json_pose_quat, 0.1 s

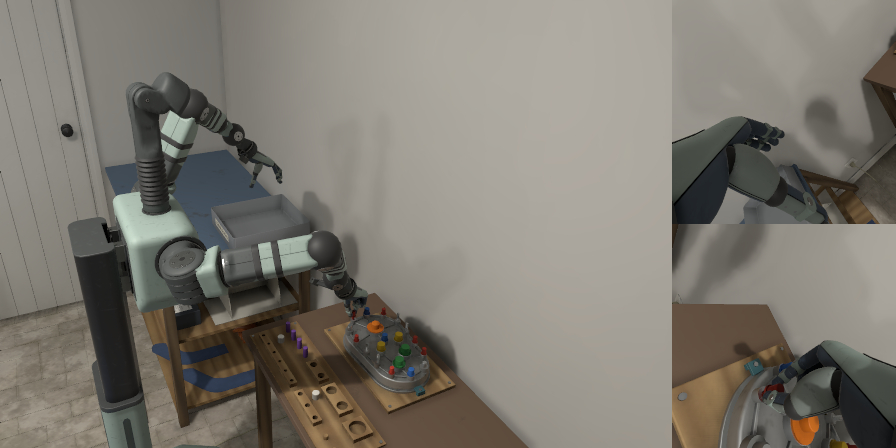R 562 -107 84, 1 -1 -100, 94 34 1, 2, tips 13 29 105, 13 48 106, 6 37 54, -9 36 48. L 462 333 346, 0 0 -100, -100 0 0, 81, tips 13 10 103, 18 -89 104, 3 -89 105, -11 -90 102. Base. Camera -140 -1276 1108, 42 78 -47, 89 -46 3
{"right": {"position": [0.562, -0.107, 0.084], "rotation": [0.006, 0.574, 0.818, 0.001], "gripper": 0.002, "thumb": [0.013, 0.029, 0.105], "index": [0.013, 0.048, 0.106], "middle": [0.006, 0.037, 0.054], "ring": [-0.009, 0.036, 0.048]}, "left": {"position": [0.462, 0.333, 0.346], "rotation": [0.001, 0.707, -0.707, -0.001], "gripper": 0.081, "thumb": [0.013, 0.010, 0.103], "index": [0.018, -0.089, 0.104], "middle": [0.003, -0.089, 0.105], "ring": [-0.011, -0.090, 0.102]}, "base": [0.000, 0.000, 0.000]}

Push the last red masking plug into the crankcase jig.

{"right": {"position": [0.562, -0.107, 0.079], "gripper": 0.001, "thumb": [0.015, 0.036, 0.103], "index": [0.015, 0.040, 0.103], "ring": [-0.009, 0.035, 0.049]}}
